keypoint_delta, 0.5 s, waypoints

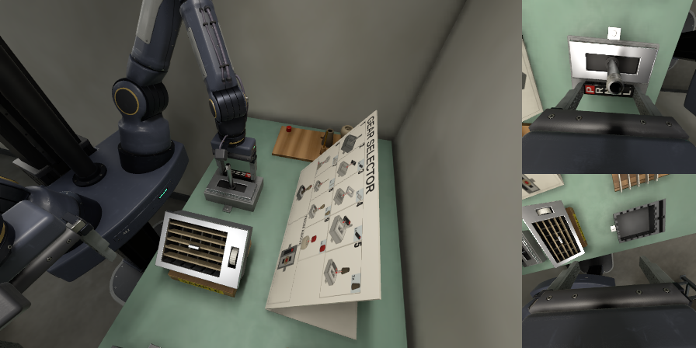R -244 308 79, 0 100 0, -45 0 -89, 110. L -81 527 473, 0 100 -4, -96 1 30, 89. Base. Camera 592, -2 75 66, 100 2 0

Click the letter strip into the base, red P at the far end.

R501500500 L500508500507500501489502508 B500500500
